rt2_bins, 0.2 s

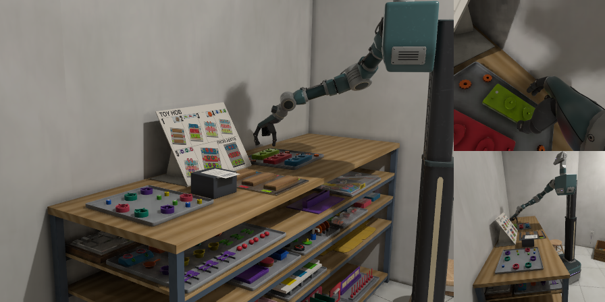R 598 -412 67, -2 0 -100, 97 -26 -2, 68, tips 15 6 124, 24 88 126, 6 89 125, -10 40 66, -21 39 60. Base. Camera 139 1825 484, 27 -94 -20, -96 -28 0

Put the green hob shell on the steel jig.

0 129 126 127 128 128 128 75 128 128 128 128 128 128 128 128 128 128 128 128 128 128 128 128 128 128
